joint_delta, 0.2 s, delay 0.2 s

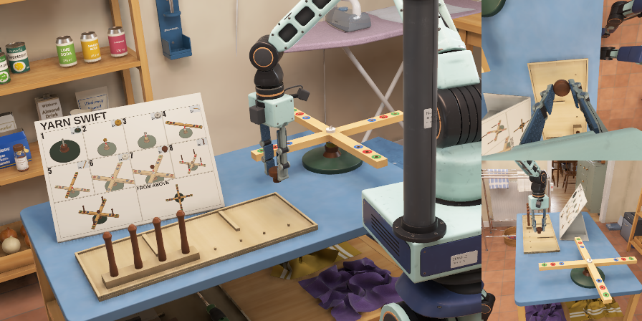R joints 4 39 45 108 -37 48 -52, 436 237 959, 1 0 -100, -93 -37 -1, 36. Torso joints 410. Camera -1073 648 1677, 89 -19 -40, -25 -96 -9

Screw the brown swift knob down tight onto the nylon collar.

R612522548408503592252490
